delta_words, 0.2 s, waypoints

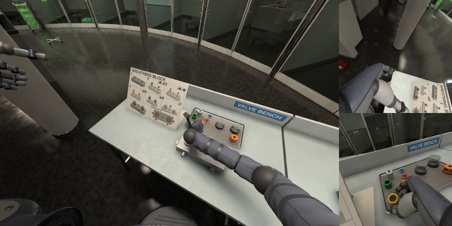R 139 633 499, -28 71 65, 92 0 40, 16, tips 15 24 125, 15 67 126, 6 44 74, -10 40 66, -21 39 60. L -364 153 311, 35 65 67, 90 -43 -6, 96, tips 15 12 123, 21 -106 124, 4 -106 125, -13 -107 122, -28 -104 102. Base. Camera 661, 0 73 68, 100 0 0

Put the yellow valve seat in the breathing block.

R right 0 close 15t501510497i501489496m500500498r500501498l501500497 L right 0 B500500500
